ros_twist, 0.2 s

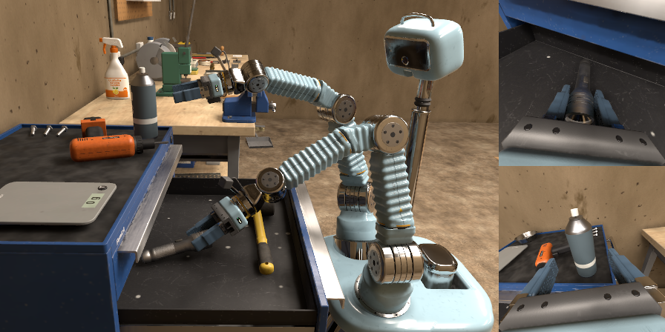R 658 -22 326, 97 16 -21, 16 -99 0, 94. L 582 284 41, 81 33 -49, 34 -94 -7, 45. Camera 480 1170 569, -2 -93 -36, -100 1 2

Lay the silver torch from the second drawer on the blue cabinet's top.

right_twist: {linear: {x: 0.000, y: 0.000, z: 0.000}, angular: {x: 0.00, y: 0.00, z: 0.00}}
right_gripper: {position: 0.094}
left_twist: {linear: {x: -0.143, y: -0.016, z: 0.087}, angular: {x: 0.00, y: 0.00, z: 0.00}}
left_gripper: {position: 0.035}
